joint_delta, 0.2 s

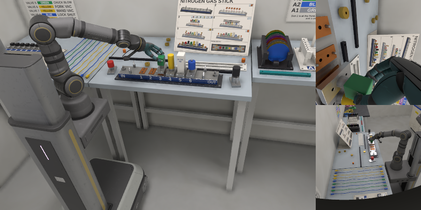R joints 26 -13 -29 128 31 10 -101, 311 -358 960, 0 -71 -70, 100 -1 0, 27, tips 13 19 105, 18 59 105, 4 59 106. Torso joints 428. Base. Camera -702 -683 1509, 74 27 -62, 27 -96 -9

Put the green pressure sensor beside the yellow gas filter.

R491499489502506498491485t500517496i500489497m499494498 B500500500
